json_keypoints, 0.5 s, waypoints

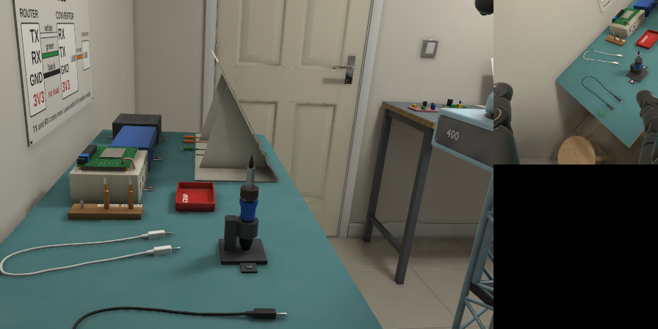R 508 364 1264, 73 -46 -50, -67 -61 -43, 152, tips 0 -93 176, 30 119 162, 0 90 178, -30 119 162. Camera 717 628 1186, -19 -93 -31, -98 18 6
{"arm": {"points": [419.7, 419.4, 1323.2, 565.6, 416.0, 1300.4, 450.0, 311.6, 1226.8], "thumb": [0.0, -92.7, 175.9], "index": [30.3, 119.0, 162.0], "middle": [0.0, 90.1, 178.2], "ring": [-30.3, 119.0, 162.0]}}

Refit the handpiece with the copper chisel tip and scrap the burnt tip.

{"arm": {"points": [443.0, 378.1, 1308.4, 577.0, 350.4, 1275.4, 465.4, 291.2, 1199.9], "thumb": [0.0, -75.6, 175.4], "index": [30.3, 125.1, 156.7], "middle": [0.0, 72.6, 177.6], "ring": [-30.3, 125.1, 156.7]}}
